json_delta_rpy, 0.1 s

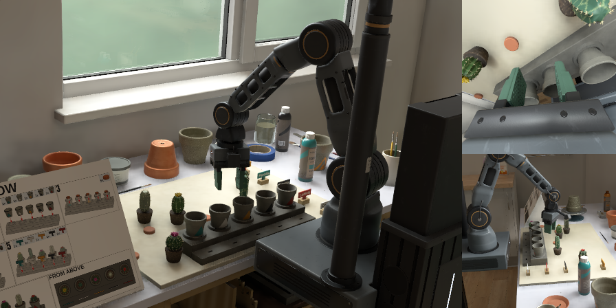R 403 89 120, -10 4 -99, -45 -89 1, 46. Base. Camera -858 1238 846, 69 -63 -35, -65 -75 7

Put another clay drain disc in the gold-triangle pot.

{"arm": {"position": {"x": 6.8, "y": 13.5, "z": -13.4}, "rotation": {"roll": 0.0, "pitch": -0.1, "yaw": -3.3}}}
